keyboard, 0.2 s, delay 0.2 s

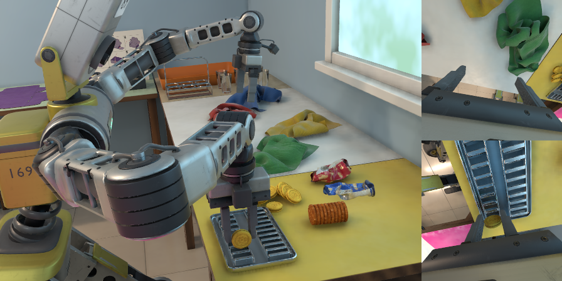R 22 456 716, 0 100 1, 98 0 18, 36. L 80 333 1282, -14 99 -3, 21 0 -98, 110. Base. Camera 514, -3 35 94, 100 7 0

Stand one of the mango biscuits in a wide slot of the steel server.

R> f8 x2
